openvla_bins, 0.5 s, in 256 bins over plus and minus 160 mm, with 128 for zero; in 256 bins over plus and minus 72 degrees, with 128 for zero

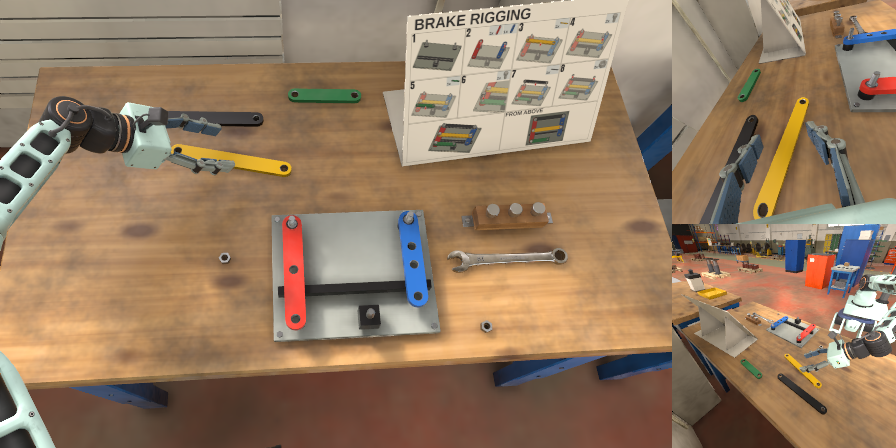R -230 -148 1031, 67 1 74, 37 85 -36, 76. Base. Camera 1812, 5 -40 -91

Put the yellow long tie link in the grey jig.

131 131 138 128 128 127 119 128 128 128
